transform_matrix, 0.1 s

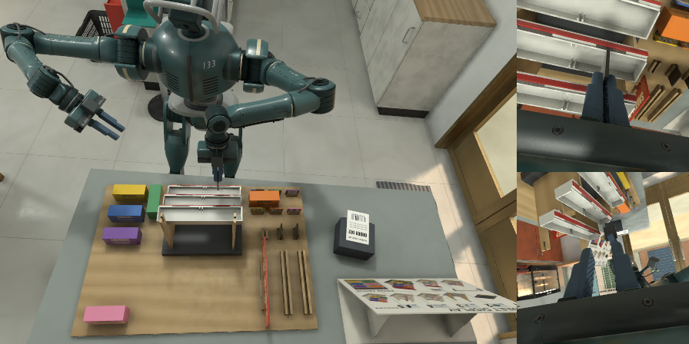R 395 -167 325, 17 77 -62, -98 22 0, 22. L 454 128 227, 26 3 -97, -9 100 0, 3. Base. Camera 982 207 1086, -54 4 -84, -6 99 9
right matrix: -0.133 -0.976 0.171 0.395 -0.601 0.216 0.769 -0.167 -0.788 -0.001 -0.616 0.325; gripper: 0.022
left matrix: -0.961 -0.093 0.260 0.454 -0.089 0.996 0.029 0.128 -0.262 0.004 -0.965 0.227; gripper: 0.003
base: 0.000 0.000 0.000

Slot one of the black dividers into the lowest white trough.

right matrix: -0.133 -0.976 0.171 0.395 -0.601 0.216 0.769 -0.167 -0.788 0.000 -0.615 0.324
left matrix: -0.963 -0.089 0.256 0.436 -0.086 0.996 0.022 0.090 -0.257 -0.001 -0.967 0.197; gripper: 0.000
